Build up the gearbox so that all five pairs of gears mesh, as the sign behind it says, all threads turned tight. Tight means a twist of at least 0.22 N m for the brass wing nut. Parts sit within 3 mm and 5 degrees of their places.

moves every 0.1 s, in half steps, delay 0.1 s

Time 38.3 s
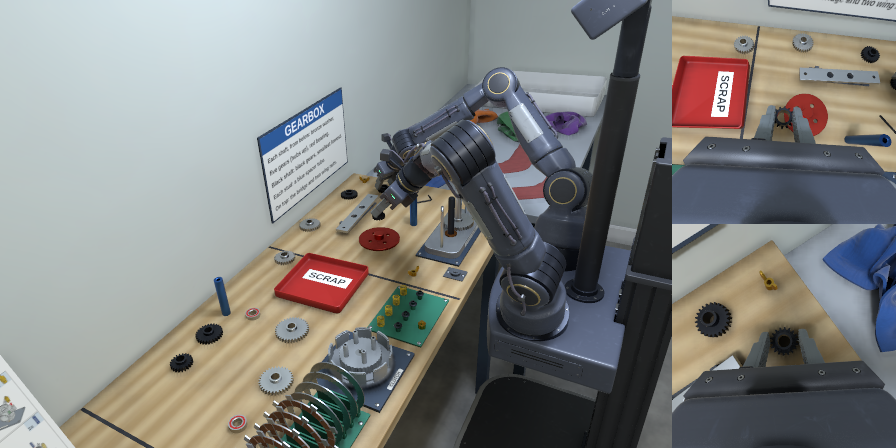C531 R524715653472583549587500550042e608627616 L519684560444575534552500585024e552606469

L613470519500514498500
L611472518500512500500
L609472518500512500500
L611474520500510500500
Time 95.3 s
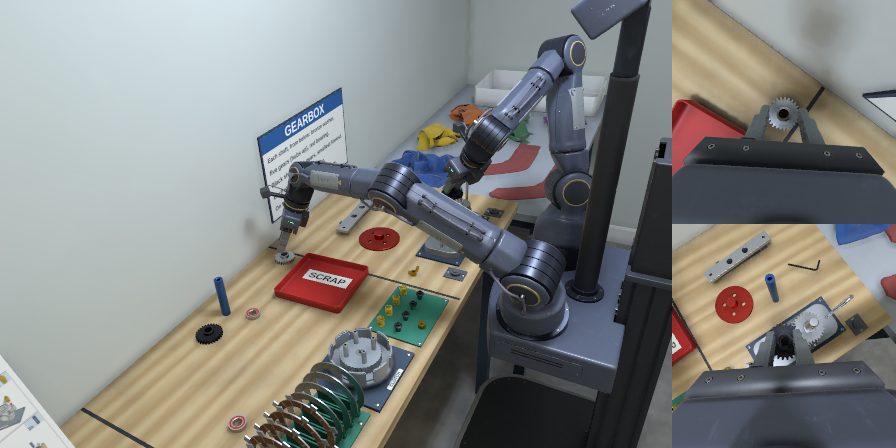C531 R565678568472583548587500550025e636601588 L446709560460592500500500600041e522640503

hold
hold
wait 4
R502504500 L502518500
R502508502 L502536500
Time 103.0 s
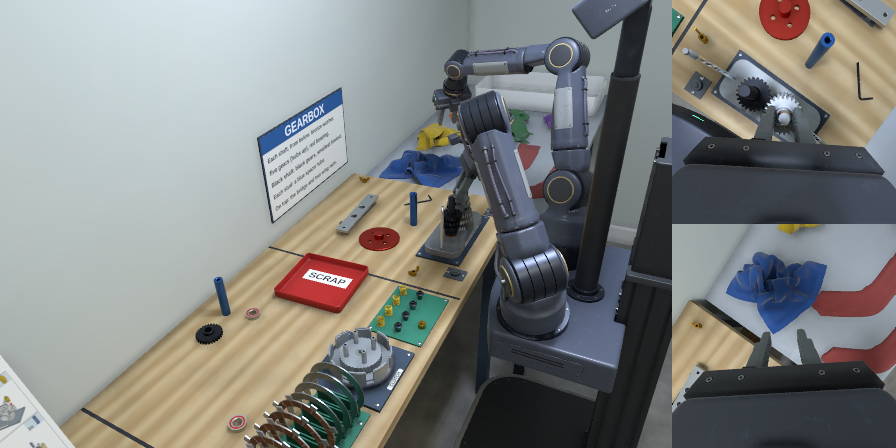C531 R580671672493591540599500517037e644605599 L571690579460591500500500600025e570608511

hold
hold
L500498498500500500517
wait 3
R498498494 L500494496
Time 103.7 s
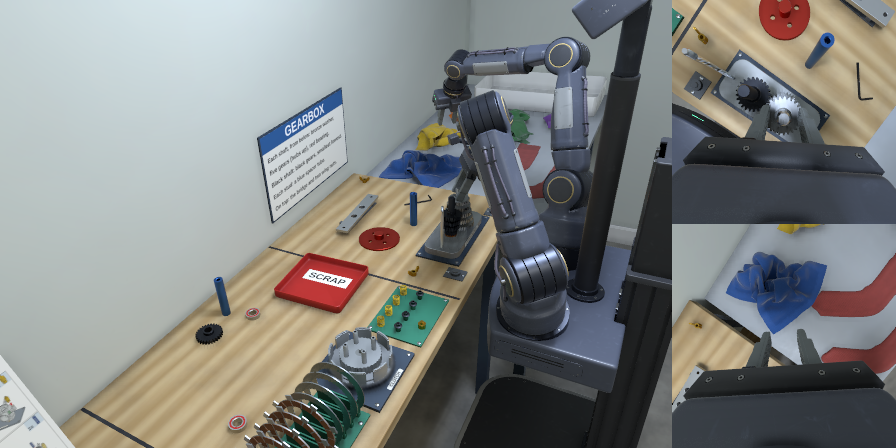C531 R580671672493591540599500517037e644605599 L571690580460591500500500600042e570608511

R490502475 L498472494
R478506450 L491446489
R466510425 L470430472500500502500
R457514406 L445430452
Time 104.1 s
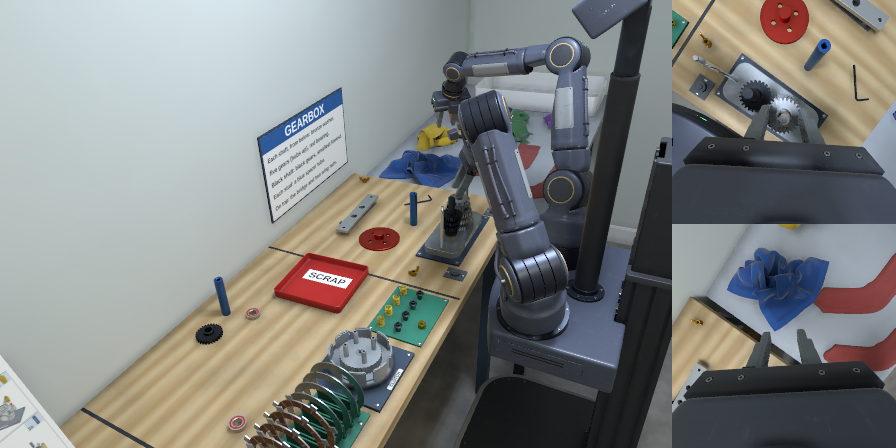C531 R578672668493591540599500516037e644605598 L570685579459591500500500600042e570606509

R453516400 L427452434500500502500
R453516400 L415478427500500504500
R453516400 L411500425500500506500
R452518398 L410510421500500506500
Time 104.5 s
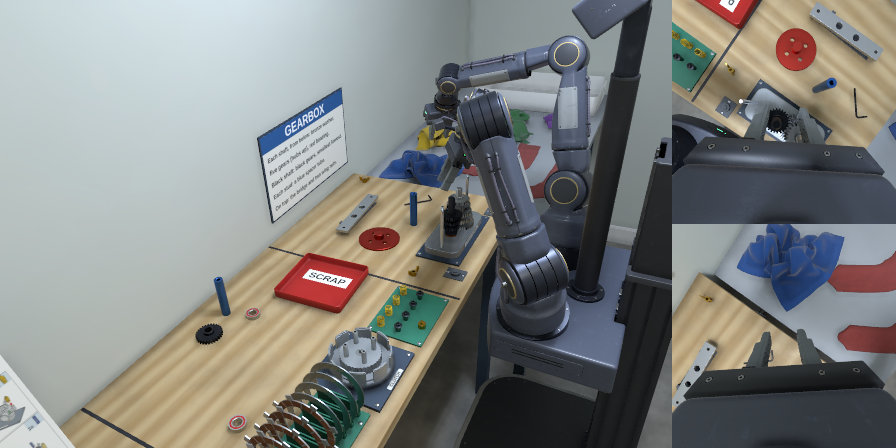C531 R569675649493591540599500516037e643603595 L557675568458591500500500600042e566602493

R451516400500498500500 L412516423500500506500
R453516400e467504508 L411520425502500506500
R454518398 L411522425502500506500
R455518402 L411520427500500506500
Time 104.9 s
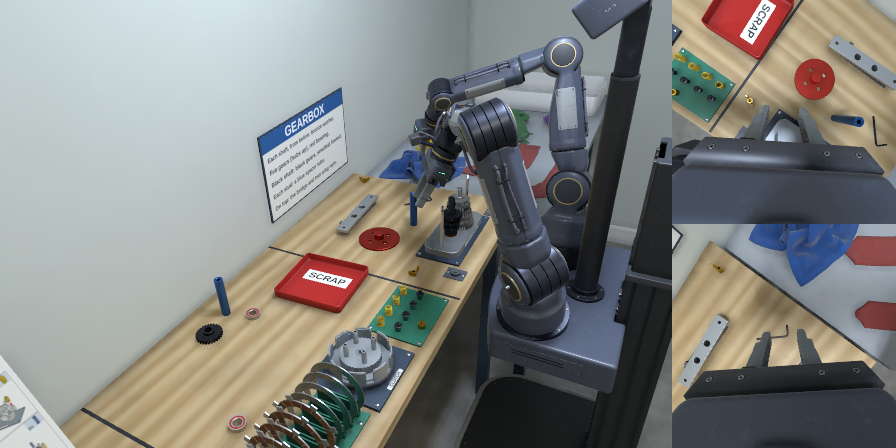C531 R559679628493591540598500517037e637604595 L538679552454589500500500600042e564601478

R453518402 L409518431500498506500
R453520402 L407518433500498506500
R455524406 L405518433500500506500
R462528417 L403520434500500506500
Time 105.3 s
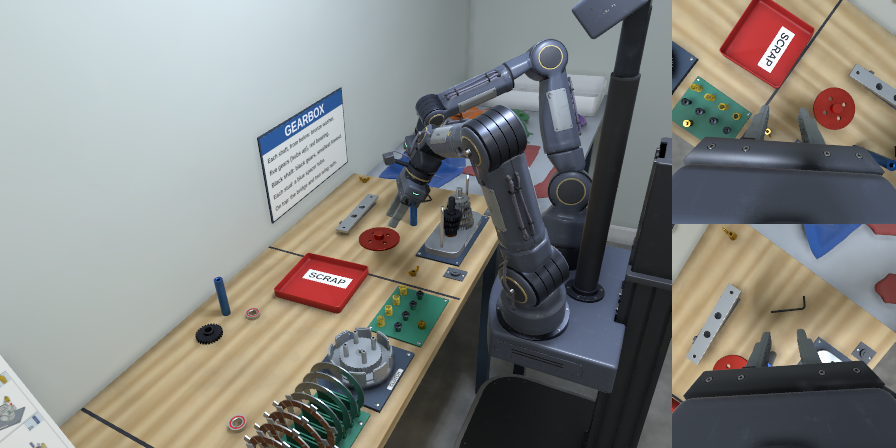C531 R549683608493591540599500517037e627605595 L519683538451587500500500600042e564601467

R474530440 L401518436502500506500
R485530463 L400518440499500508500
R493520483 L400516442499500508500
L398518444499500508500
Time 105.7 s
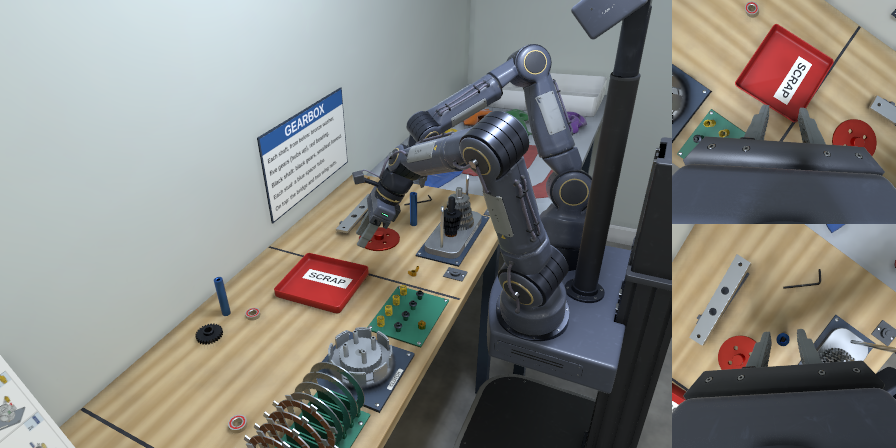C531 R543689595493591540599500517037e617607593 L499687525448585500500500600042e562602463

R502498500 L398518446502500506500
L398518448501500508500
L395516450499500508500
L395516454499500508500
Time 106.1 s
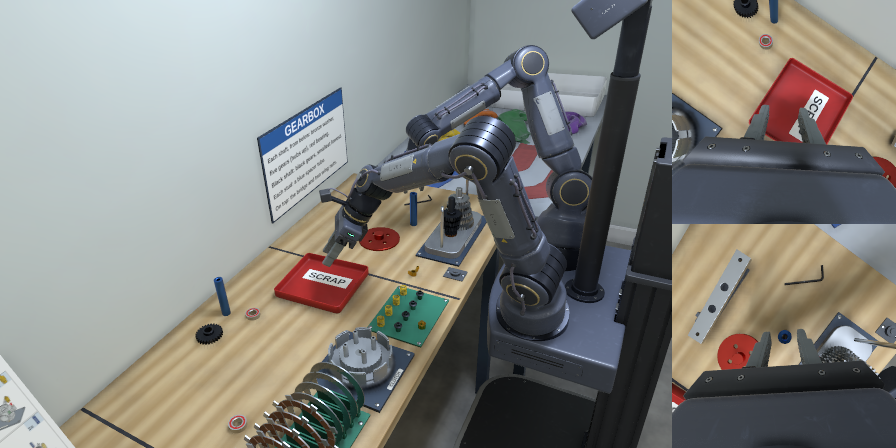C531 R542690594493591540599500517037e616607593 L477691514444583500500500600042e557604464

L395516456500500506500
L395516458502500506500
L395516458502500506500
L395516458501500508500
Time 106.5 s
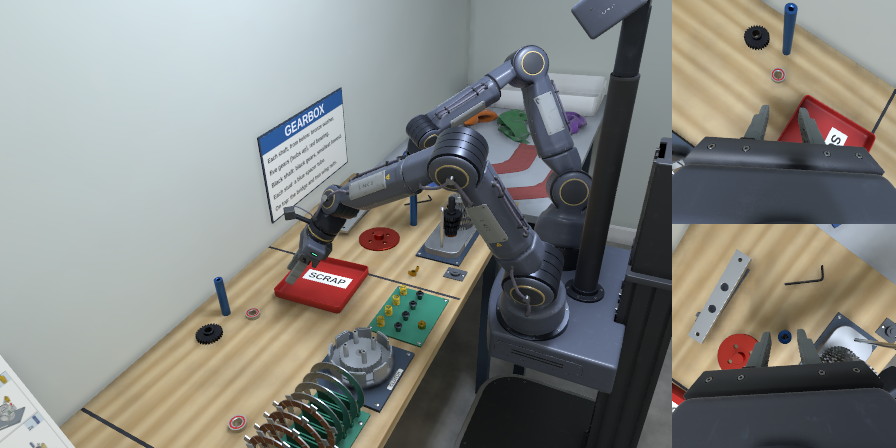C531 R542690594493591540598500517037e616607593 L453695503440580500500500600042e544611466

L391516458
L393514462500500506500
L395516462500500506500
L397518462500500506500
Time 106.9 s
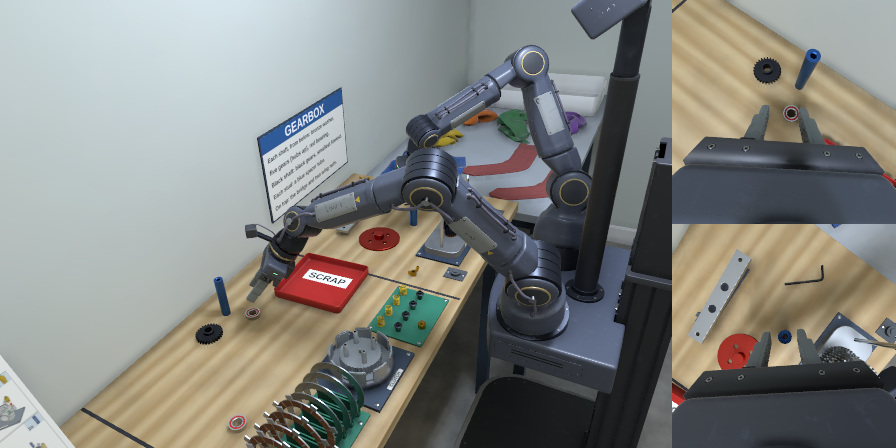C531 R542690594493591540598500517037e616607593 L433699495438578500500500600042e534619465

L399524460502500506500
L410526467
L434530477502500504500
L461528489
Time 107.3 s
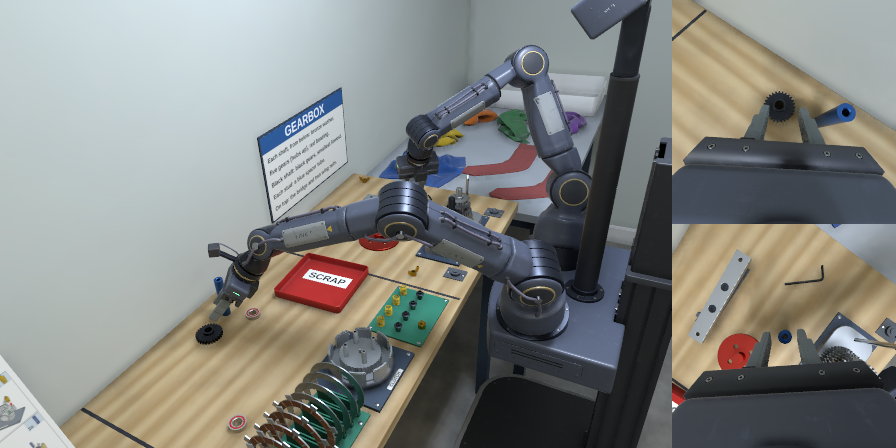C531 R542690594493591540598500517037e616607593 L412704487435576500500500600042e521634464

L484516499
L496504500
hold
hold
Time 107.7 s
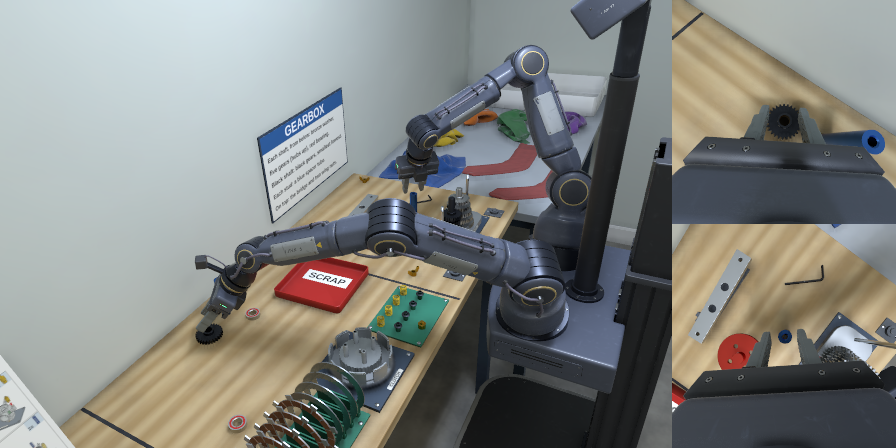C531 R542690594493591540598500517037e616607593 L406708485434576500500500600042e517640464

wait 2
R504500502 L504496504
L506496506
R504500504
L504496502
